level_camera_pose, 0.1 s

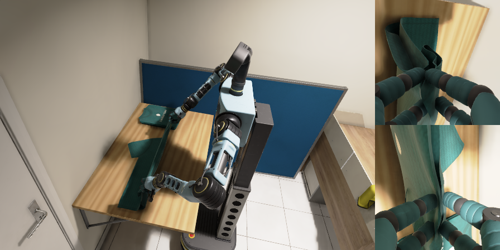R -38 1027 1328, -62 78 1, -76 -61 23, 2, tips 17 -6 130, 19 12 131, -19 9 132, -19 -9 132. L -150 1027 734, -56 76 33, -81 -58 -2, 0, tips 18 -5 127, 19 -20 129, -19 -12 132, -19 4 132. Base. Camera 1259, 5 62 78, 100 -8 0
R491757582438578501424439523002t500500500i500500500m500500500r500500500 L462757434444576533419442498000t500500500i500500500m500500500r500500500 B500500500

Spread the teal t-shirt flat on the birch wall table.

R495761581439579501423440523000t502529479i500459466m500455462r500542464 L467761433445577532419442499000t500479484i500537478m500544465r500459463
